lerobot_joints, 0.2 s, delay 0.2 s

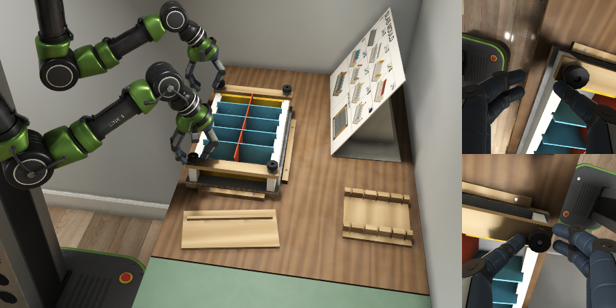R joints -37 6 108 -10 -79 -164, 458 38 959, -7 -2 -100, -94 -33 7, 33, tips 0 -25 146, 12 25 147, -12 24 147. L joints 27 -12 125 12 -72 164, 421 368 960, 5 0 -100, 98 19 5, 34, tips 0 26 146, 12 -24 146, -12 -25 146. Torso joints 711. Base. Camera 731 -962 1833, -13 75 -64, 99 17 0
{"right_j1.pos": -36.5, "right_j2.pos": 5.7, "right_j3.pos": 108.1, "right_j4.pos": -10.0, "right_j5.pos": -79.1, "right_j6.pos": -163.8, "right_grip.pos": 26, "right_thumb_x.pos": 0.0, "right_thumb_y.pos": -25.4, "right_thumb_z.pos": 145.9, "right_index_x.pos": 11.5, "right_index_y.pos": 24.7, "right_index_z.pos": 147.0, "right_middle_x.pos": -11.5, "right_middle_y.pos": 24.4, "right_middle_z.pos": 146.8, "left_j1.pos": 27.4, "left_j2.pos": -11.7, "left_j3.pos": 125.1, "left_j4.pos": 12.0, "left_j5.pos": -72.1, "left_j6.pos": 164.2, "left_grip.pos": 27, "left_thumb_x.pos": 0.0, "left_thumb_y.pos": 26.4, "left_thumb_z.pos": 145.7, "left_index_x.pos": 11.5, "left_index_y.pos": -24.3, "left_index_z.pos": 146.3, "left_middle_x.pos": -11.5, "left_middle_y.pos": -24.8, "left_middle_z.pos": 146.4, "t1.pos": 710.9, "forward.pos": 0.0, "left.pos": 0.0, "turn_left.pos": 0.0}

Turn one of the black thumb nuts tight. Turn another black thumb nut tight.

{"right_j1.pos": -36.4, "right_j2.pos": 5.8, "right_j3.pos": 107.9, "right_j4.pos": -9.9, "right_j5.pos": -79.0, "right_j6.pos": -163.9, "right_grip.pos": 26, "right_thumb_x.pos": 0.0, "right_thumb_y.pos": -25.4, "right_thumb_z.pos": 145.9, "right_index_x.pos": 11.5, "right_index_y.pos": 24.8, "right_index_z.pos": 146.9, "right_middle_x.pos": -11.5, "right_middle_y.pos": 24.5, "right_middle_z.pos": 146.8, "left_j1.pos": 31.3, "left_j2.pos": -7.0, "left_j3.pos": 120.7, "left_j4.pos": 14.1, "left_j5.pos": -73.2, "left_j6.pos": 161.0, "left_grip.pos": 25, "left_thumb_x.pos": 0.0, "left_thumb_y.pos": 23.8, "left_thumb_z.pos": 145.3, "left_index_x.pos": 11.5, "left_index_y.pos": -24.4, "left_index_z.pos": 146.2, "left_middle_x.pos": -11.5, "left_middle_y.pos": -24.2, "left_middle_z.pos": 146.3, "t1.pos": 710.9, "forward.pos": -0.1, "left.pos": 0.0, "turn_left.pos": 0.1}
